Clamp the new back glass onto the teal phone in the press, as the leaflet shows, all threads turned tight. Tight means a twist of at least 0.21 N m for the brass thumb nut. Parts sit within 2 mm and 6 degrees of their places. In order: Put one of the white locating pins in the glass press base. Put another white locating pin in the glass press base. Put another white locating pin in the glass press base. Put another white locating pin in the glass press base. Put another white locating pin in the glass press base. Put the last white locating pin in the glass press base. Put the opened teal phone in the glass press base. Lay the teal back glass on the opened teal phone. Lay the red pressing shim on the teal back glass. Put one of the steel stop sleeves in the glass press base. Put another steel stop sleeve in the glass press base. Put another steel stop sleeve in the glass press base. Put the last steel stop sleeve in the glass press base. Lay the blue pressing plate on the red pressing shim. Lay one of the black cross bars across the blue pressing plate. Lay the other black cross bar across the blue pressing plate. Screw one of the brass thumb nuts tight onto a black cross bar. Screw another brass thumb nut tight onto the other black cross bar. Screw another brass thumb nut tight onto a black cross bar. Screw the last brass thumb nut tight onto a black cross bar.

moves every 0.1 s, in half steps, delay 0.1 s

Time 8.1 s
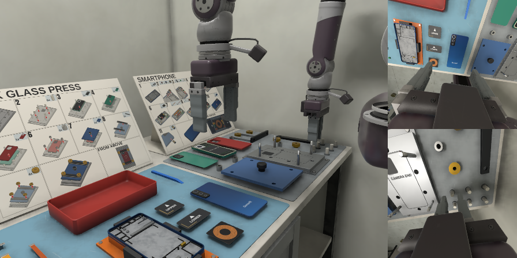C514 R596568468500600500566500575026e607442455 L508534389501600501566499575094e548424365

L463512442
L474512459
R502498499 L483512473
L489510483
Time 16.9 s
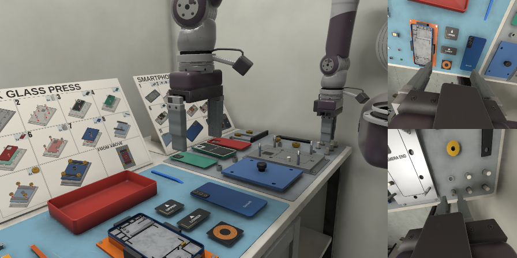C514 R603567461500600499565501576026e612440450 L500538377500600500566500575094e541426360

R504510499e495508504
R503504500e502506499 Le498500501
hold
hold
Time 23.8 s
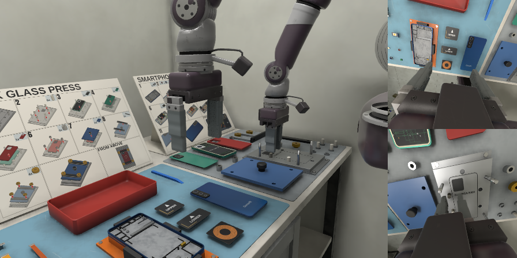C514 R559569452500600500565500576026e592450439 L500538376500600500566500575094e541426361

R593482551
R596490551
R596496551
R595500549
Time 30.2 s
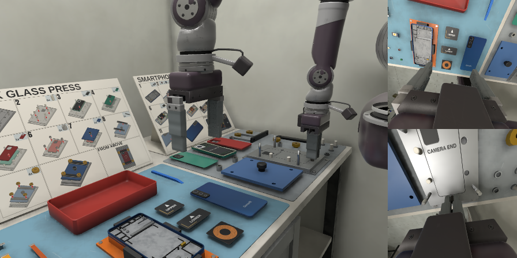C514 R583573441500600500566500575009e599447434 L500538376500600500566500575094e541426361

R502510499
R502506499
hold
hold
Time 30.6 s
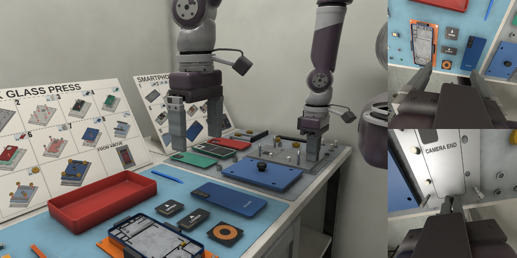C514 R583575441500600500566500575009e597449435 L500538376500600500566500575094e541426361

R503500500500500500517
hold
hold
hold
R503494497
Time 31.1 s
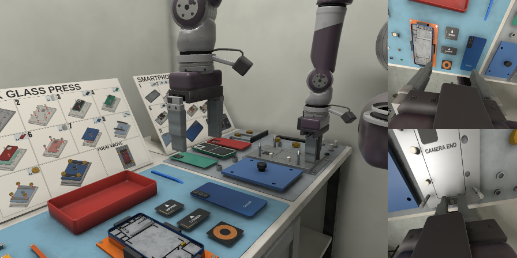C514 R583575441500600500566500575026e597449435 L500538377500600500566500575094e541426361

R503476497
R505454503
R520438518
R539436535
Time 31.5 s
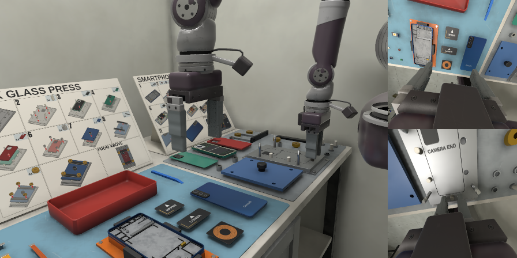C514 R584570441500600500566500575026e601445434 L500538376500600500566500575094e541426361

R560452557
R574474574
R579494580
R579506580
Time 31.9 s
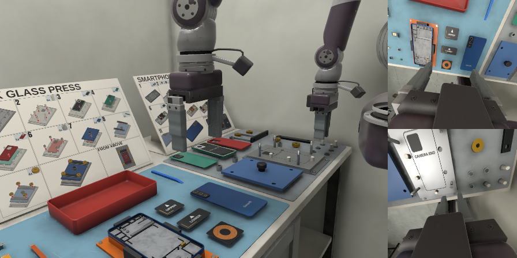C514 R594560452499600500566501575026e614437438 L500538376500600501566499575094e541426361

R570518570
R558526556
R542530538
R527530524503500497500
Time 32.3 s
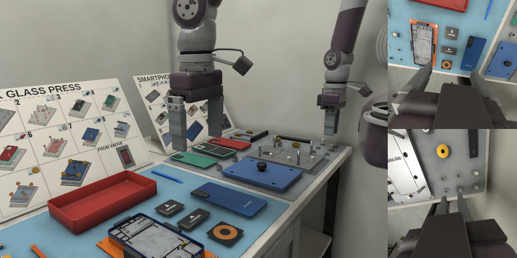C514 R608564466499600499566502575026e620439449 L500538377500600500566500575094e541426361

R516524513
R508516504
R504508502502500499500e500510500 Le500498500
hold
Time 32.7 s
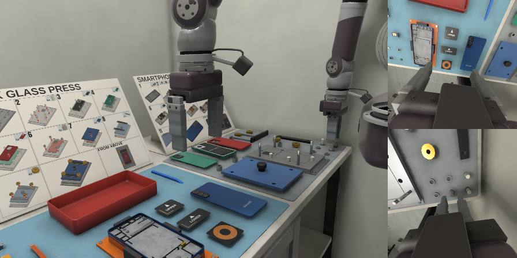C514 R611569470500600500566501575026e621444454 L500538377500600500566500575094e541426361

hold
hold
hold
hold
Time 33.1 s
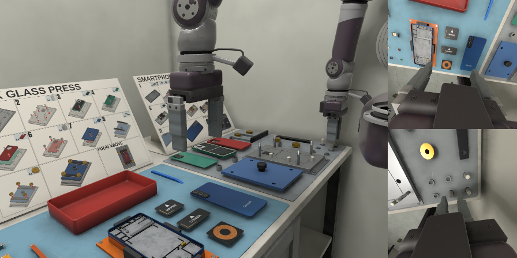C514 R612569470500600500566500575026e621444454 L500538377500600500566500575094e541426361

hold
R499508496
R498516494
R497522497
R500524500
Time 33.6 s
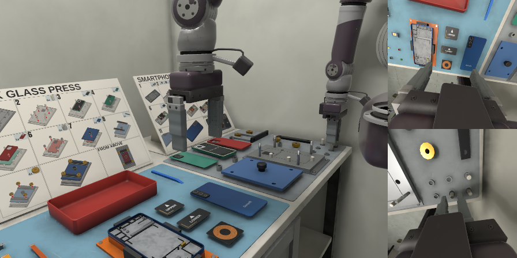C514 R611571469500600500566500575026e620446455 L500538377500600500566500575094e541426361

R502518499
R502512499
R502506499
hold
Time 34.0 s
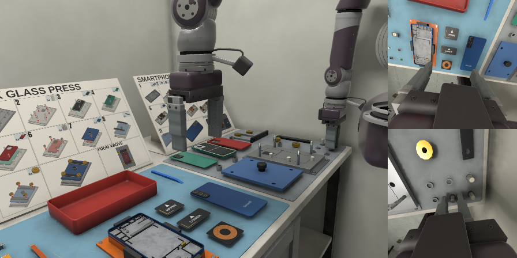C514 R611575470500600500566500575026e618449457 L500538377500600500566500575094e541426361

hold
R502498499500500500481
hold
hold
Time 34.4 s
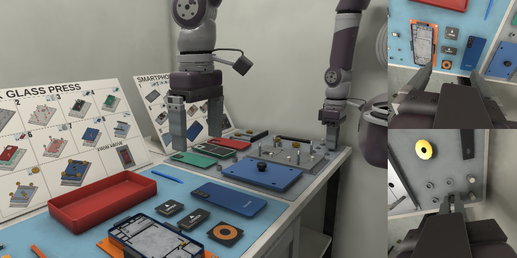C514 R611576470500600500566500575008e618450457 L500538377500600500566500575094e541426361

hold
R502496499
R502484499500500500497
R497470497
R482454491
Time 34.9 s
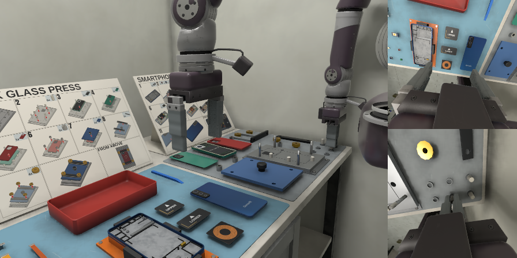C514 R611574470500600500566500575009e618449457 L500538377500600500566500575094e541426361

R463444483
R439450472
R417462465
R406478461
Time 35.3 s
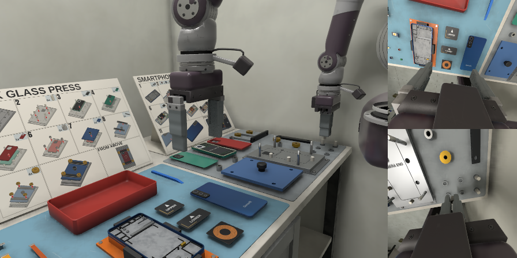C514 R601563466501600501566499575009e617441448 L500538376500600500566500575094e541426361

R406494461
R421508466
R437518474
R465526485498500504500
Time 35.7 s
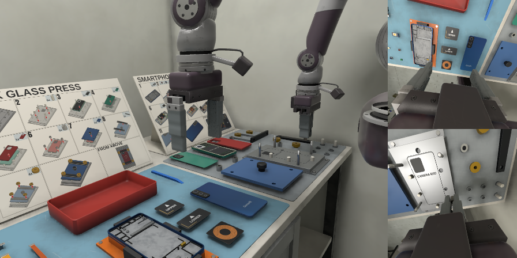C514 R583563458502600501566498575009e607441442 L500538377500600500566500575094e541426361

R488528492
R497522497
R500514500
R502508499
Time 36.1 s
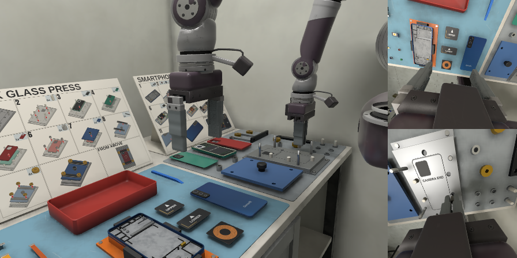C514 R580568457500600500566500575009e602446442 L500538376500600500566500575094e541426361

R502504499
hold
hold
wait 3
R504508499
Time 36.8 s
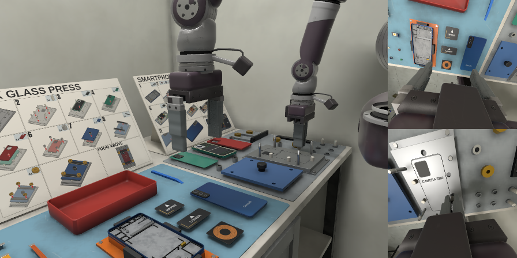C514 R579569457500600500566500575009e601447443 L500538376500600500566500575094e541426361

R507516499
R506514501
R503506500
R502504499
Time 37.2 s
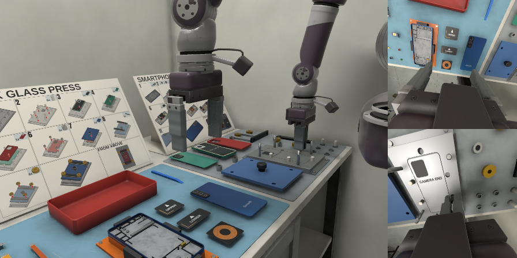C514 R580572457500600500566500575009e600448444 L500538376500600500566500575094e541426361

R502506499
R502508499
R503510500
R504510499
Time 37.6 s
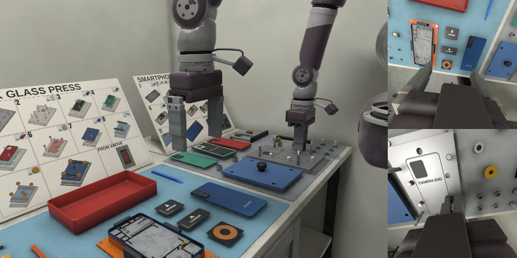C514 R580573457500600500566500575009e599450444 L500538376500600500566500575094e541426361

R503506497
hold
hold
hold
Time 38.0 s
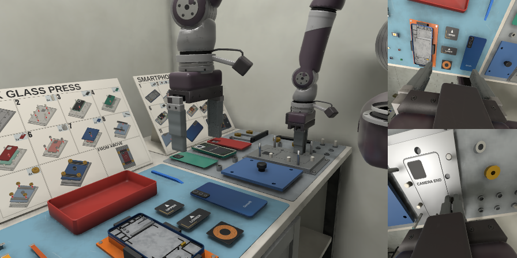C514 R580575457500600500566500575009e599451445 L500538377500600500566500575094e541426361

R503500500500500500517
hold
hold
R502498499
R502486499
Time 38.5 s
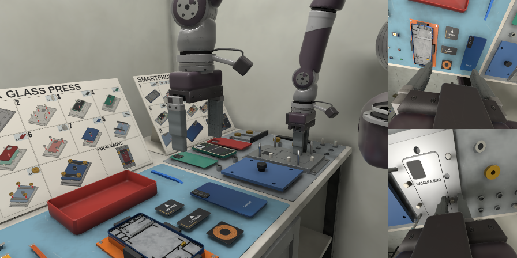C514 R580575457500600500566500575026e599451445 L500538376500600500566500575094e541426361

R502464499
R512444508
R530434524
R552442545500500497500
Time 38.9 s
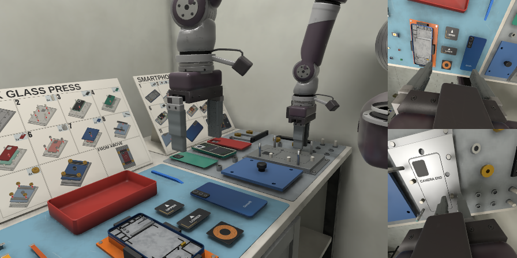C514 R581568458500600500566500575026e603446443 L500538377500600500566500575094e541426361

R572462563502500496500
R583484574
R586502577503500497500
R579514572505500496500
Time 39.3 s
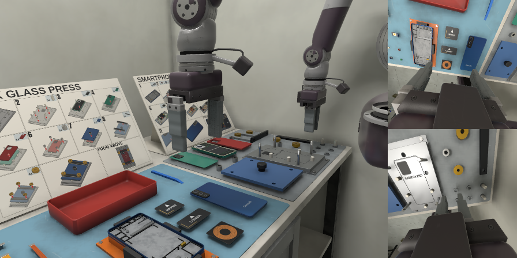C514 R594560470500600501566500575026e614439447 L500538376500600500566500575094e541426361

R569522560
R554526544
R534528529
R521526516502500496500
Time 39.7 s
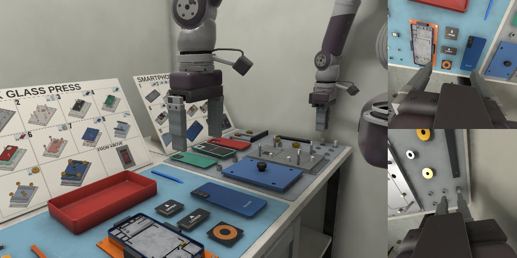C514 R608564482501600501566498575026e621443457 L500538377500600500566500575094e541426361

R512520508503500497500
R504512502
R502506499
hold
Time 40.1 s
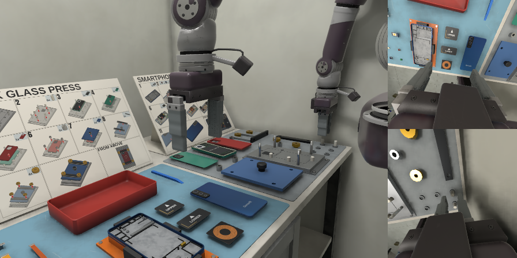C514 R611569485502600502566497575026e621446460 L500538377500600500566500575094e541426361

hold
hold
hold
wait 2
R501506502498500501500
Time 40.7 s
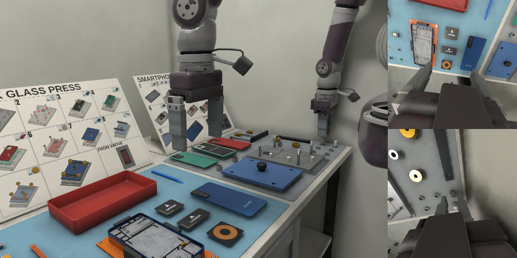C514 R611569485502600503566497575026e620447460 L500538377500600500566500575094e541426361

R503516503
R503522503498500501500
R503524500
R502518499
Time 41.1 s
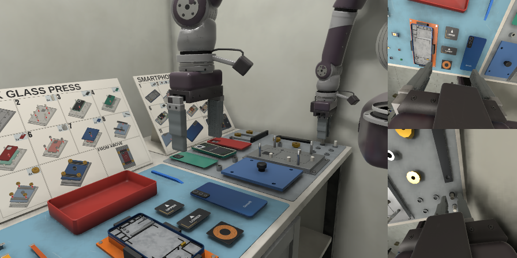C514 R611573485502600501566498575026e620449463 L500538377500600500566500575094e541426361

R502512499
hold
hold
hold
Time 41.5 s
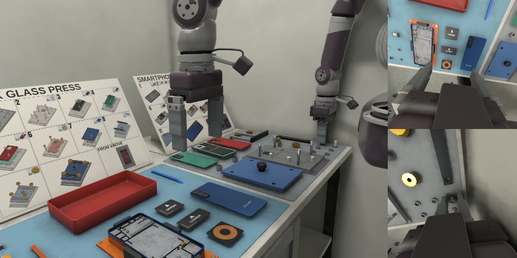C514 R611576486501600501566498575026e619452465 L500538377500600500566500575094e541426361

R500500497500500500481
hold
hold
hold
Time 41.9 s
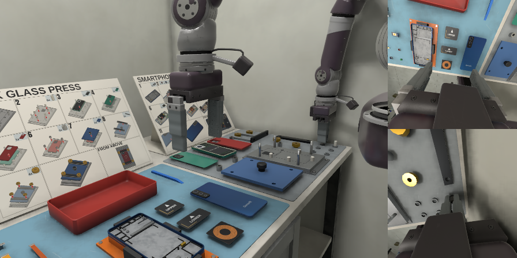C514 R611576485501600501566498575009e619452465 L500538377500600500566500575094e541426361

R502490499
R500474497500500500497
R484462490
R457456479498500501500
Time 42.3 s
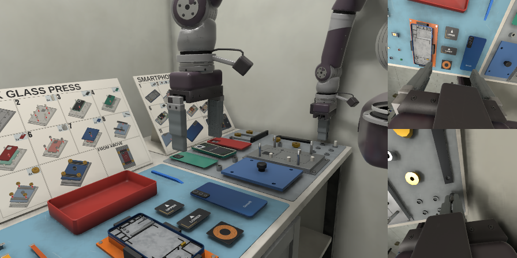C514 R610572485501600501566498575009e620450463 L500538377500600500566500575094e541426361

R429460467
R411470457
R401482454498500501500
R397492453
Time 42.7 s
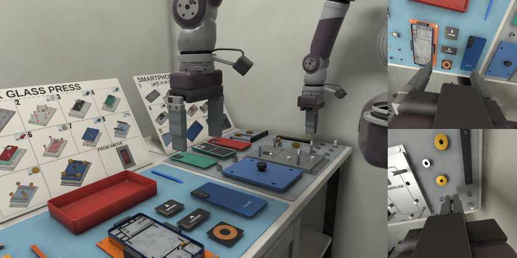C514 R594565478502600502566498575009e613444455 L500538377500600500566500575094e541426361

R405500453498500504500
R417504459
R433510469497500503500
R450514476
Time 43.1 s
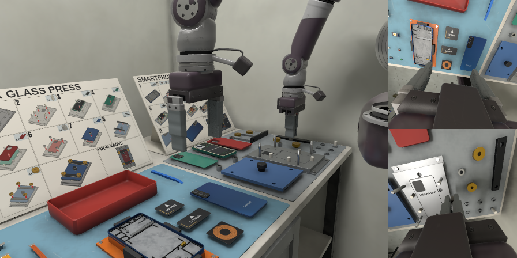C514 R575566469501600501566498575009e602446449 L500538376500600500566500575094e541426361

R469514484498500504500
R484512490
R493510495
R499506498
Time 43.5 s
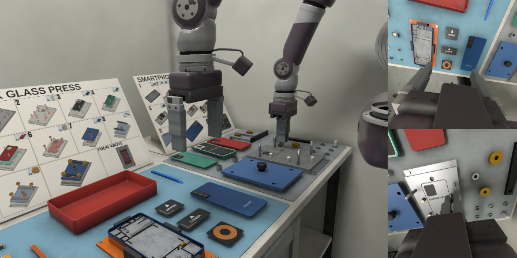C514 R569569466500600500566500575009e597449448 L500538376500600500566500575094e541426361

hold
hold
hold
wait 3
R503508497
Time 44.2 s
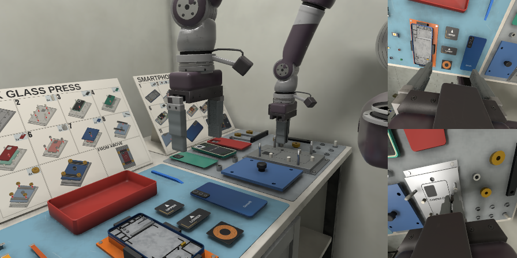C514 R569569466500600500566500575009e596450448 L500538376500600500566500575094e541426361

R504516499
R504514499
R503508500
R502504499
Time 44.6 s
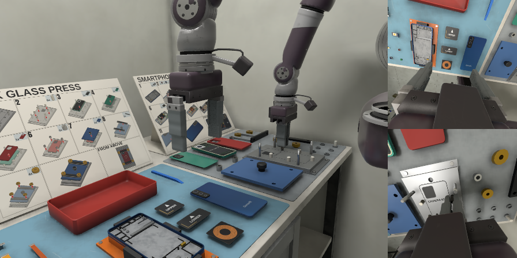C514 R569572466500600500566500575009e596452449 L500538376500600500566500575094e541426361

R502504499
R502508499
R502512499
R503510500
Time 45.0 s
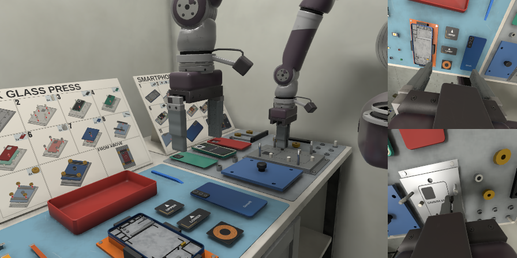C514 R569573466500600500566500575009e595453449 L500538376500600500566500575094e541426361

R503506500
hold
R502500499
hold
hold
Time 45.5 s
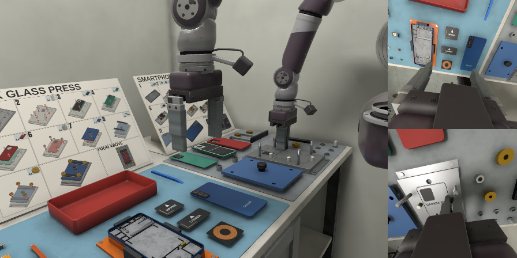C514 R569575466500600500566500575009e594454449 L500538376500600500566500575094e541426361

R502500499500500500517
hold
hold
hold
hold
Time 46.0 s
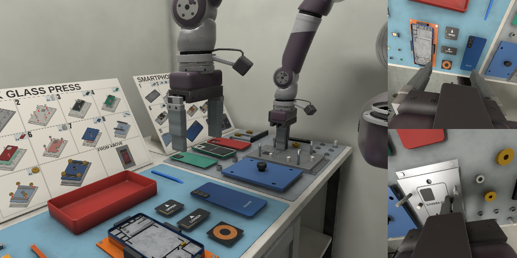C514 R569575466500600500566500575009e594454449 L500538376500600500566500575094e541426361

hold
R504488499
R507470499
R524458504
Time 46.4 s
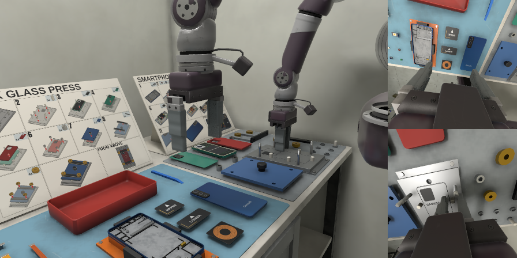C514 R569574466500600500566500575026e595454449 L500538377500600500566500575094e541426361

R554458513
R579466518502500499500
R595476521
R600486524502500496500
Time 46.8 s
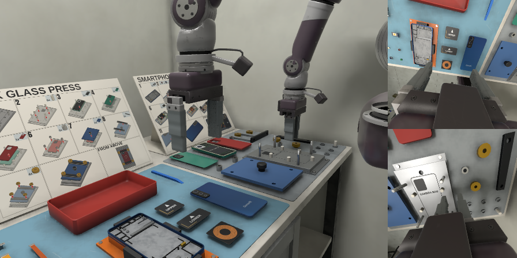C514 R579566468500600501566500575026e603446449 L500538376500600500566500575094e541426361

R601492523
R600498522502500496500
R597504521
R588508519502500496500
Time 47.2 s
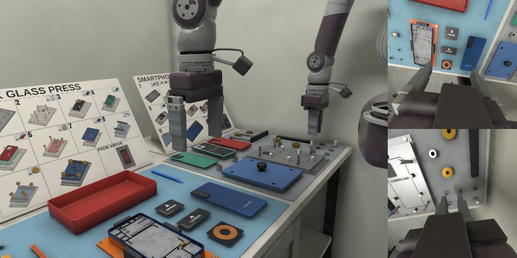C514 R600564473501600501566499575026e615442452 L500538377500600500566500575094e541426361

R572512516
R556514511
R540514508503500497500
R525512505
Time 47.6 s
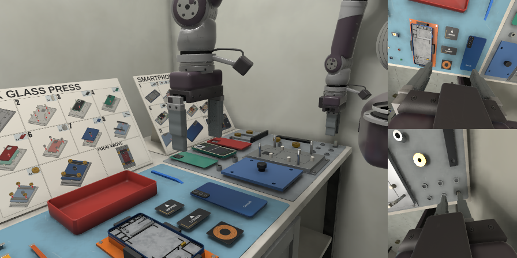C514 R615567477501600501566498575026e623442457 L500538377500600500566500575094e541426361

R514510504
R507506502
R503502500
hold
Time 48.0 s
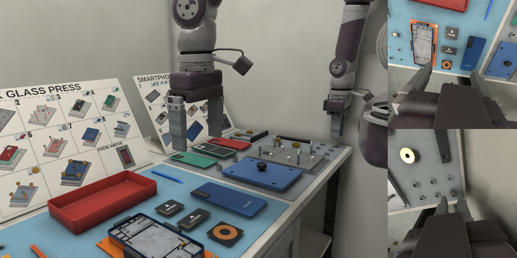C514 R618569478502600503566497575026e624444458 L500538377500600500566500575094e541426361

hold
hold
hold
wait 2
R503508500498500501500
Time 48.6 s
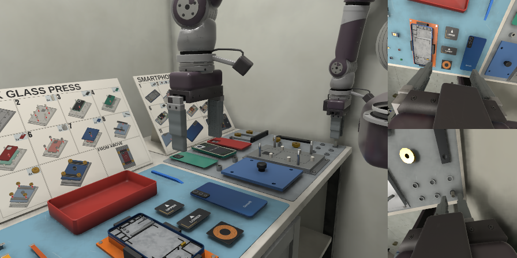C514 R618569478502600503566496575026e624445458 L500538377500600500566500575094e541426361

R504516502
R504522502498500501500
R503522500
R502518499
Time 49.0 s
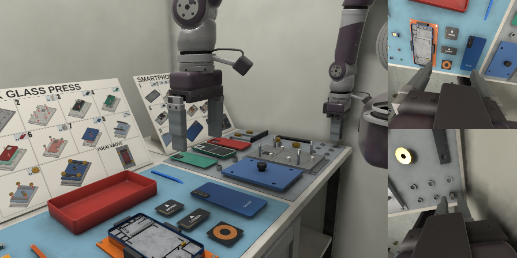C514 R619573478502600502566498575026e624447461 L500538377500600500566500575094e541426361

R502512499
hold
hold
hold
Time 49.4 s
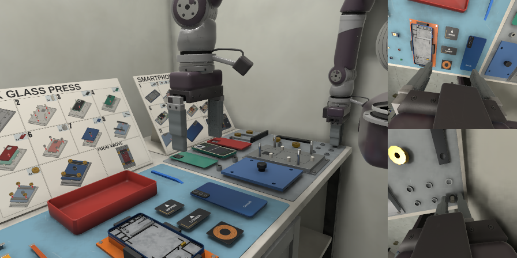C514 R619576478501600501566498575026e624450463 L500538377500600500566500575094e541426361

R500498500500500500481
hold
R502500499
hold
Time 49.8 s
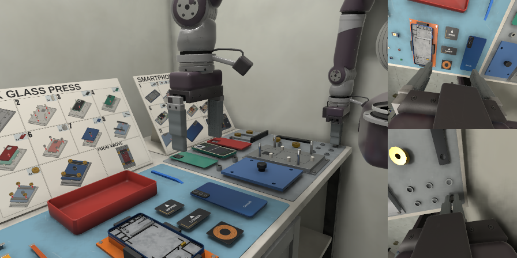C514 R618576479502600501566498575009e623450463 L500538377500600500566500575094e541426361

R502492499
R502478499500500500497e506482488
R492458496e503468472
R475444492
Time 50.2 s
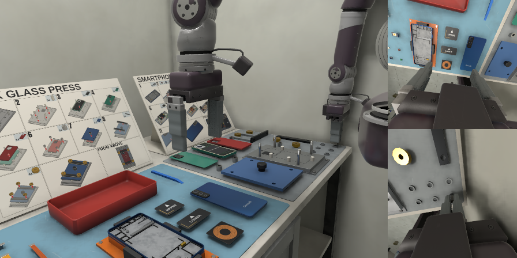C514 R618573479501600502566498575009e624448462 L500538377500600500566500575094e541426361

R451440488498500501500
R426444485
R408456485
R400468481
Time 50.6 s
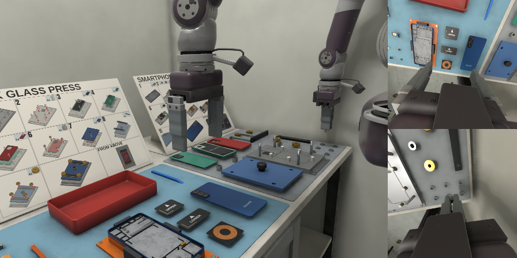C514 R606560476502600502566498575009e621439453 L500538376500600500566500575094e540426361

R397478481497500503500
R395486479
R395496479
R394502481498500504500
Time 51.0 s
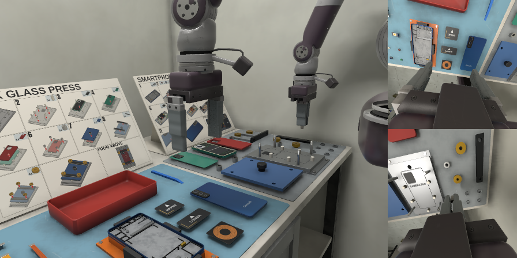C514 R584557473502600501566498575009e611439448 L500538377500600500566500575094e541426361

R395510482
R400520481
R411528482
R427532487
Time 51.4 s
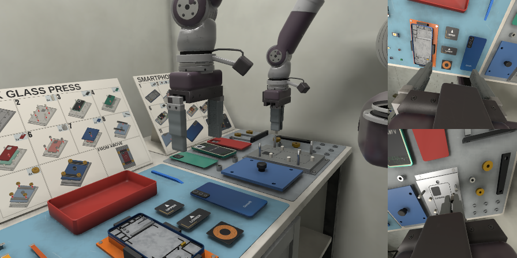C514 R562560469502600501566498575009e598445446 L500538377500600500566500575094e541426361

R451534491
R469532494498500504500
R485526497
R494518499
